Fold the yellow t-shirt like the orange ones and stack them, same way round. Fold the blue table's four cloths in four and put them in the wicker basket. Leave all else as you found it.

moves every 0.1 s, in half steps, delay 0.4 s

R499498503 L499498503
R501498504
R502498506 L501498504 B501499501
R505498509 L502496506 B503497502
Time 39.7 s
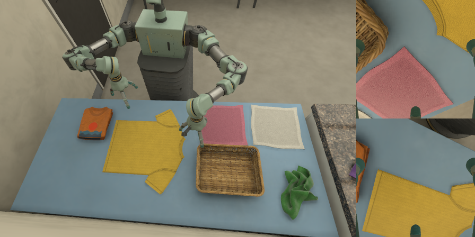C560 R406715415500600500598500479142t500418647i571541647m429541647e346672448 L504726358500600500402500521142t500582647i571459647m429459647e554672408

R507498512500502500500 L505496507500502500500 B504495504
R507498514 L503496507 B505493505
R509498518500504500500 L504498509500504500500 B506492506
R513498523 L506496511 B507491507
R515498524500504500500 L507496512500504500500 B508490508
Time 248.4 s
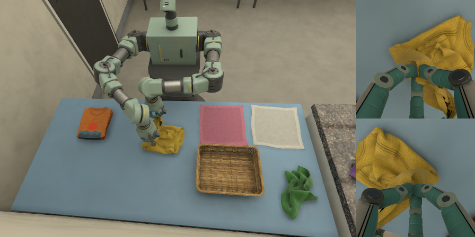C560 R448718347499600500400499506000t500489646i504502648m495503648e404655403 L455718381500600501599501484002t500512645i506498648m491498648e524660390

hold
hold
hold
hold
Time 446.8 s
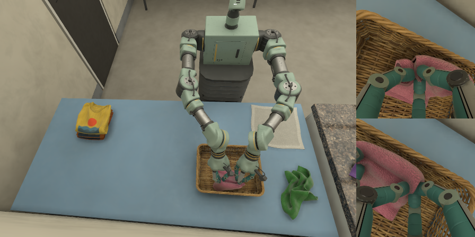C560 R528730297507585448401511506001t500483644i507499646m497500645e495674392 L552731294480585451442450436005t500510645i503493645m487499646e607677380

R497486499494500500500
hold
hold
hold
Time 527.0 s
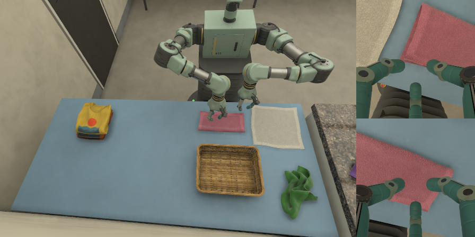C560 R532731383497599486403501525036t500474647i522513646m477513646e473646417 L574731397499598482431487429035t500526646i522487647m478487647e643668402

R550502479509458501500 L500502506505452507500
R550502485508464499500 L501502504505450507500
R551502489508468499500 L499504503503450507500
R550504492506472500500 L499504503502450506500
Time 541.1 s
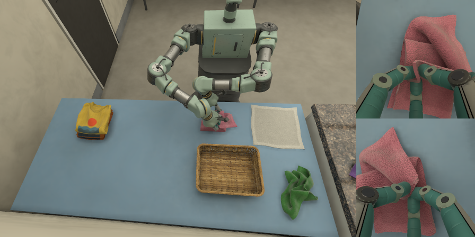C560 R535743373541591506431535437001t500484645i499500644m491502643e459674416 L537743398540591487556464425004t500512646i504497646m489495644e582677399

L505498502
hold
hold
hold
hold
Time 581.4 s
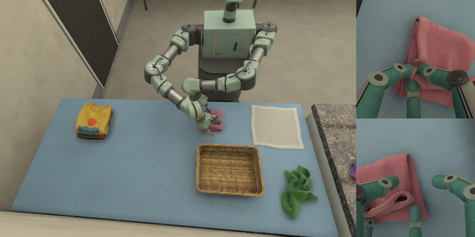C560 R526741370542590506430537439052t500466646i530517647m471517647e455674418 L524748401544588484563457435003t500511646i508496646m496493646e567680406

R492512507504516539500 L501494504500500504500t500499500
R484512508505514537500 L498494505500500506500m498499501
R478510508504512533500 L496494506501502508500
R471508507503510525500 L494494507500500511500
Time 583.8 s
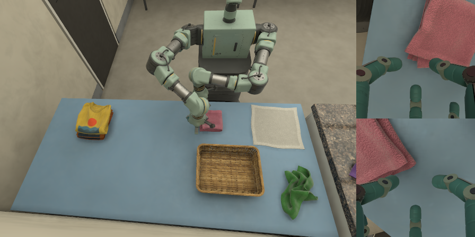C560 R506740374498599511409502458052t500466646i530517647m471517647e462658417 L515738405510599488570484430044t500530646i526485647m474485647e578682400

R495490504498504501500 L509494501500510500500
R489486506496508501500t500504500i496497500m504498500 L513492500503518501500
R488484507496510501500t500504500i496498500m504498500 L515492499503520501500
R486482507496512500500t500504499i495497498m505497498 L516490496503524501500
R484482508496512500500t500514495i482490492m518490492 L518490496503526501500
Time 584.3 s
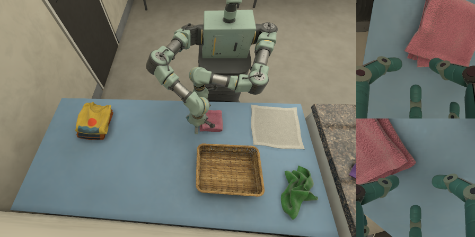C560 R506740374498599511409502458051t500466646i529517647m471516647e462658417 L515737405509599488569485430045t500530646i526485647m474485647e579682400

R484480508496512500500t500503499i495497498m505497498 L519490495503528501500
R482478509496512500500t500510497i487493495m513493495 L521490494504530500500
R482478509496514500500t500494503i509505504m491505504 L524490495504532500500
R482478509496516500500m491505504 L523490493505536502500
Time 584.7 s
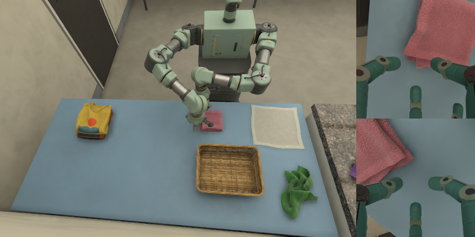C560 R504738375498600509407501463039t500472646i524514646m476514646e460656419 L517736404508599489562486423048t500532647i528484647m472484647e581681399

R480478510496516500500 L523490493505538502500
R480476510496518500500 L523490493505538502500
R481476511496518500500 L524492491504540500500
R481476511494518500500 L527492492504540500500
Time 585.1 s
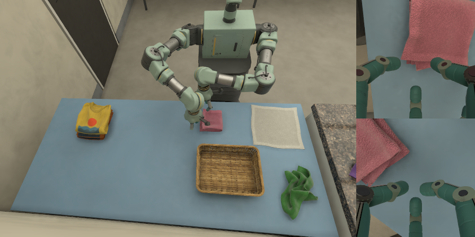C560 R501735376499600506405501469017t500480644i513508642m487508642e456654422 L520735403506599490549488413048t500532647i528484647m472484647e585680398

R483478511494518500500 L529494491505542502500
R483478511494520500500 L529494491505544502500
R485480510496520501500 L528496489505546502500
R485482512496520501500 L528496489503548501500e537504495
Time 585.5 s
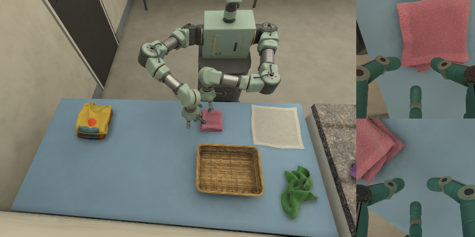C560 R497732377500600504402501478037t500474646i523513646m477513646e452653425 L523734402503600491530491405048t500532647i528484647m472484647e591678397

R485482512498522501500 L530496489501548502500e535502496
R486482514498522501500 L530498489501550502500
R488482513500522500500 L533500485501552502500
R488484513500522500500 L533502485499552503500
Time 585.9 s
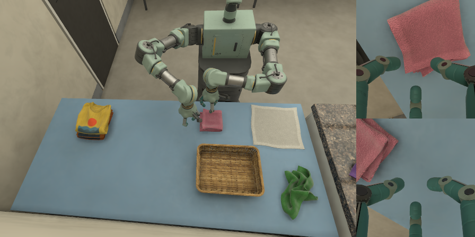C560 R494729378500600501401500489037t500474646i523513646m477513646e449651429 L527733400500600494506494400048t500532647i528484647m472484647e597677396

R488484513500522500500 L535500485499552503500
R489484515500522500500 L533500485500552504500
R489484517500522500500 L535502485499552503500
R489484517500524500500 L533504485499554503500
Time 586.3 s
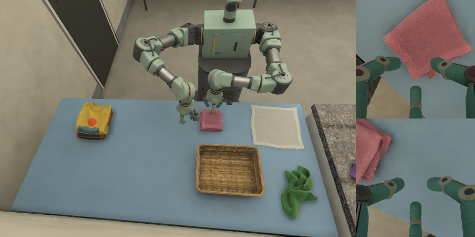C560 R492726380500600500400500501037t500474646i523513646m477513646e446650431 L531733398498600495479495402048t500532647i528484647m472484647e603677395

R491486516500524500500 L532504484499552503500
R491486516501522502500 L530504484499552503500
R493488515501522502500 L529504485501552502500
R493488515500522500500 L527504486499552503500
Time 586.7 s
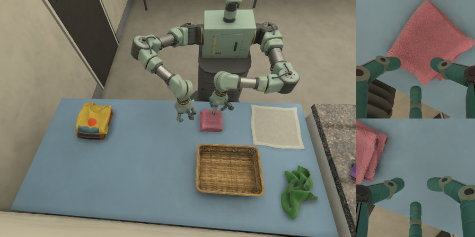C560 R490724382500600500401500513037t500474646i523513646m477513646e444649434 L536734395495600496452494412048t500532647i528484647m472484647e610676395

R497488514500522500500 L523504487499550503500
R496488512500520500500 L521504488500548504500
R498490511500520500500 L518506491499548503500
R500490511500520500500 L515506490499546503500
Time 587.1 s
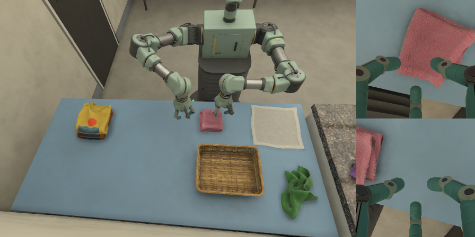C560 R488723384500600500403500525037t500474646i523513646m477513646e442648436 L541735392492600497429493430048t500532647i528484647m472484647e616675395

R502492512500518500500 L514506491499544503500
R502492512500516500500 L510506492499540503500
R502492510500514500500 L509508495497536503500
R502492510500514500500 L507510497497534503500
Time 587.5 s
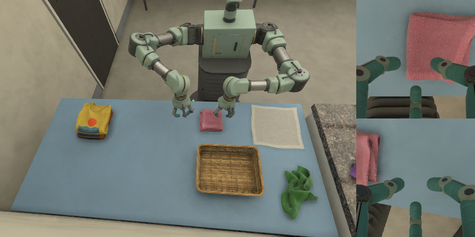C560 R487721386500600500406500535037t500474646i523513646m477513646e441647437 L544736390491600499414492449048t500532647i528484647m472484647e620675395

R501492508500514500500 L507512497495532504500
R503494507500514500500 L507512497497530503500
R503494507500512500500 L506512498497528503500
R503496507500510500500 L504512499497528503500
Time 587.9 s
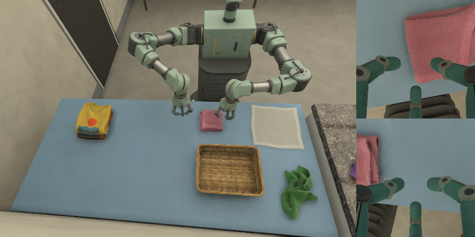C560 R487720387500600500411500545037t500474646i523513646m477513646e440647438 L546737389489599501404490473048t500532647i528484647m472484647e622675395

R503494507501510502500 L504512499496526501500
R503496507501508502500 L504510499496524501500
R502496506498508501500 L502508499496520501500
R502496506498506501500 L502508499499516503500
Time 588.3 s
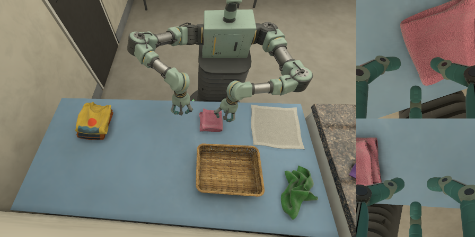C560 R487720388500600500414500552037t500474646i523513646m477513646e440647439 L546740388488599501401488490048t500532647i528484647m472484647e623675396

L502504499499512503500
R503496503500502500500
L503498501
hold
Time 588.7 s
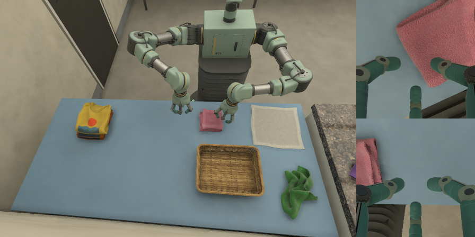C560 R487719389500600501417499556037t500474646i523513646m477513646e440647439 L547742387487599501401487504048t500532647i528484647m472484647e624676396

hold
L501504504
L501512504
L501522504
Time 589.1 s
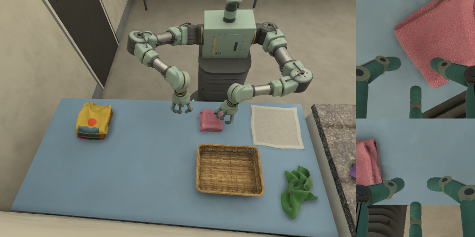C560 R487719389500600500418500557037t500474646i523513646m477513646e439647440 L547743387486599502401486509048t500532647i528484647m472484647e624677396

L501528502499498498500
L501532502
L501534504
L501532504
L501526504
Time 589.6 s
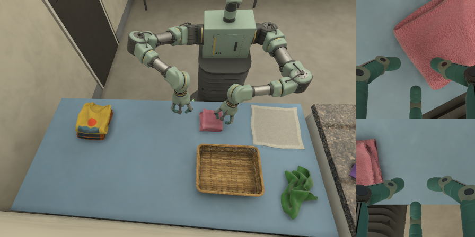C560 R487719389500600500418500557037t500474646i523513646m477513646e439647440 L547744387486599502401486509048t500532647i528484647m472484647e624678396

hold
hold
L501500502
hold
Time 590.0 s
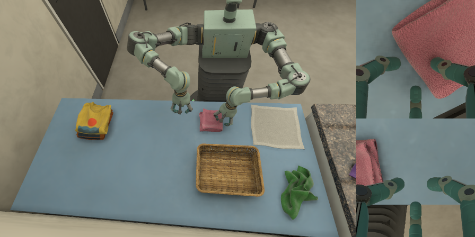C560 R487719389500600500418500557037t500474646i523513646m477513646e439647440 L546750387487599501401487509048t500532647i528484647m472484647e623681395

hold
hold
L503502501
L503504501
L503506501
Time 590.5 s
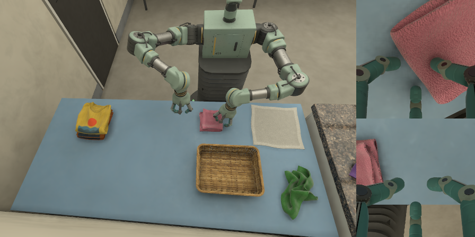C560 R487719389500600500418500557037t500474646i523513646m477513646e439647440 L546752387487599501401487509048t500532646i528484647m472484647e623683395

L503506501t500501501
L501506502
hold
L501504502
hold
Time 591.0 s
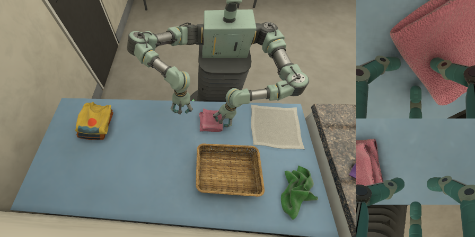C560 R487719389500600500418500557037t500474646i523513646m477513646e439647440 L546753387487599501401487509048t500532646i528484647m472484647e623683395

Lt500502500
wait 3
Lt500498501i495502500m505502500
Lt500497501i495503500m505503500
Lt500496501i495503500m505503500
Lt500495500i495503500m505503500
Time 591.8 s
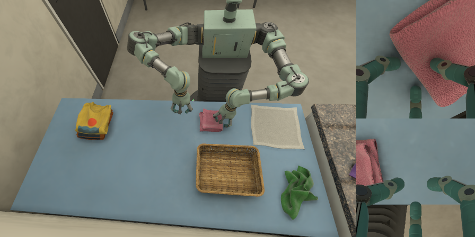C560 R487719389500600500418500557037t500474646i523513646m477513646e439647439 L546753387486599501401486509048t500531646i528484647m472484647e623684395

Lt500494500i495503500m505503500
Lt500499500i495503500m505503500
L505504502i494503500m505503500
Li494503499m505503499
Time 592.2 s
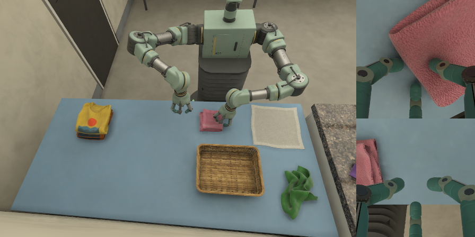C560 R487719390500600500418500557037t500474646i523513646m477513646e439647439 L546753387486599501401486509039t500529647i523487647m477487647e623684395

Li494503499m505503499
Li495503500m505503500
Li495503500m504502500
Li496503500m504502500
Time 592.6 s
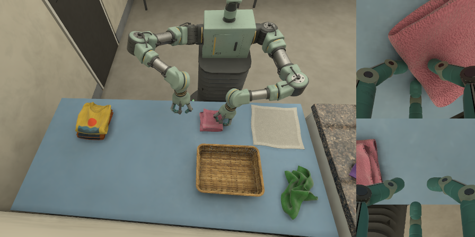C560 R487719390500600500418500557037t500474646i523513646m477513646e439647439 L546753387486599501401486509030t500528647i518490647m482490647e623684395

Li495503500m505503500
Li495503500m505503500
Li494503500m505503500
Li494504499m506503499
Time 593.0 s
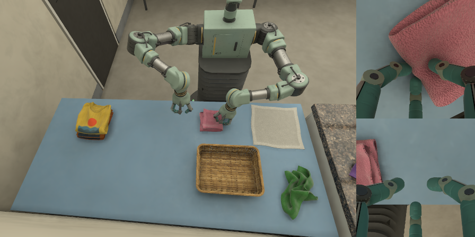C560 R487719389500600500418500557037t500474646i523513646m477513646e439647439 L546753387486599501401486509022t500529647i512493647m487493647e624684395

Li493504499m506503499
Li493504499m507504499
Lm506504499
Lt500498499i496503497m504502498
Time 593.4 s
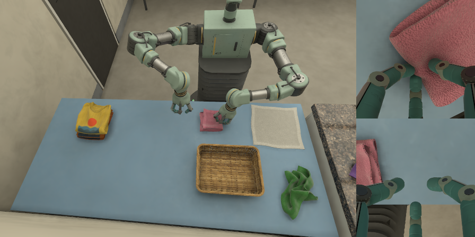C560 R487719389500600500418500557037t500474646i523513646m477513646e439647439 L546753387486599501401486509017t500529647i508495648m491495648e624684395

Lt500485495i481511486m518510487
Lt500472488i468518471m531518472
Lt500465481i460521457m539521459
Lt500471484i461519459m538519461
hold
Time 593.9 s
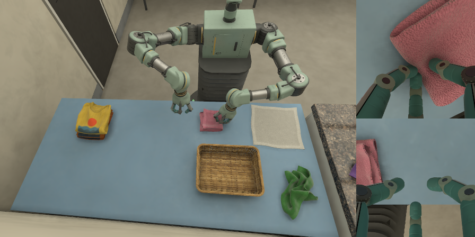C560 R487719390500600500418500557037t500474646i523513646m477513646e439647439 L546753387486599501401486509012t500530647i505497649m494497649e624684395

Lt500474485
hold
hold
hold
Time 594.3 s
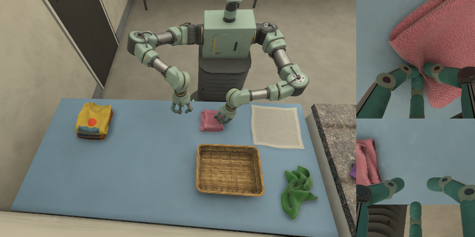C560 R487719390500600500418500557037t500474646i523513646m477513646e439647439 L546753387486599501401486509004t500520644i504501647m495500647e623684395

L501504502
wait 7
L503502501
hold
hold
L501504502
hold
hold
L503494501499500503500
L501488502500500506500
L501480502500500511500
L498470501501502515500
L496460501500502517500
L494450502501500519500
L488438502501500521500
